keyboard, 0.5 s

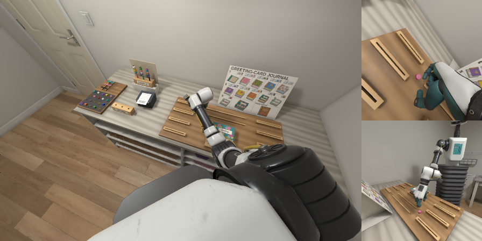R 130 661 533, 3 98 -21, 9 21 97, 18, tips 17 23 106, 17 70 108, 6 43 74, -10 40 66, -22 39 60. Base. Head -25 55. Camera 733, 0 82 57, 100 0 0

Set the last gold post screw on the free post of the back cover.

> d19 s4 q48 j6
